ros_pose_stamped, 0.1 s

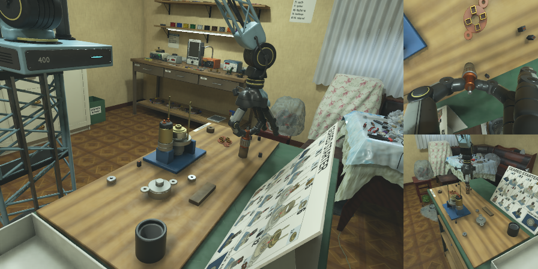R 754 269 100, 2 2 -100, 59 81 3, 14, tips 0 -22 157, 30 112 168, 0 15 159, -30 113 166. Base. Camera 913 -564 426, -35 86 -38, 91 41 10
pose: {position: {x: 0.7539, y: 0.2685, z: 0.1003}, orientation: {x: 0.312, y: 0.950, z: 0.013, w: 0.008}}
gripper: {position: 0.0138}
thumb: {thumb_x: 0.0000, thumb_y: -0.0217, thumb_z: 0.1570}
index: {index_x: 0.0303, index_y: 0.1115, index_z: 0.1678}
middle: {middle_x: 0.0000, middle_y: 0.0154, middle_z: 0.1591}
ring: {ring_x: -0.0303, ring_y: 0.1135, ring_z: 0.1657}
base: {forward: 0.0000, left: 0.0000, turn_left: 0.000}

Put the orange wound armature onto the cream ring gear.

pose: {position: {x: 0.7540, y: 0.2687, z: 0.1010}, orientation: {x: 0.312, y: 0.950, z: 0.013, w: 0.008}}
gripper: {position: 0.0000}
thumb: {thumb_x: 0.0000, thumb_y: -0.0104, thumb_z: 0.1518}
index: {index_x: 0.0303, index_y: 0.1091, index_z: 0.1696}
middle: {middle_x: 0.0000, middle_y: -0.0017, middle_z: 0.1500}
ring: {ring_x: -0.0303, ring_y: 0.1055, ring_z: 0.1707}
